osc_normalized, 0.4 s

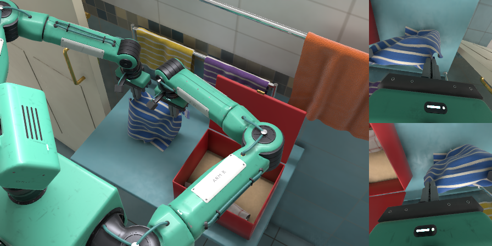R 589 3 204, 4 0 -100, -1 100 0, 2. L 586 158 203, 3 0 -100, -2 100 0, 2. Base. Camera -87 -480 1328, 48 31 -82, 53 -85 -1

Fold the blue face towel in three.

[0.205, 0.004, -0.245, 0.004, -0.107, 0.001, 1.00, 0.199, -0.001, -0.249, 0.006, -0.107, 0.002, 1.00, 0.000, 0.000, 0.000]
